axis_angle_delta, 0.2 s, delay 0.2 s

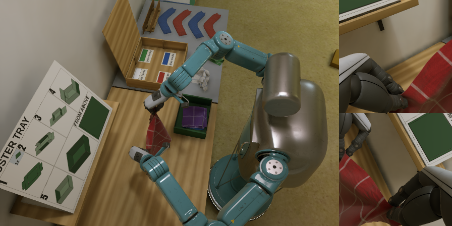R 565 82 341, 4 -10 -99, 88 47 -1, 0, tips 13 46 123, 22 50 126, 1 50 127. L 571 240 258, -5 -45 -89, -100 9 1, 0, tips 16 -41 125, 21 -49 125, 7 -47 125. Base. Camera 360 612 1256, 13 -50 -85, -97 -25 0

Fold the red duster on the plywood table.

right position: 1.7 -0.2 -1.9; rotation: 0.17 0.02 -0.99 13.8; thumb: 0.5 2.4 -1.2; index: -0.4 -2.1 -1.0; middle: 0.3 -1.2 -0.7
left position: 1.8 1.5 1.2; rotation: 0.98 -0.10 0.17 10.8; thumb: 0.2 -3.2 -1.5; index: -0.3 2.0 -1.0; middle: -0.2 0.8 -0.4
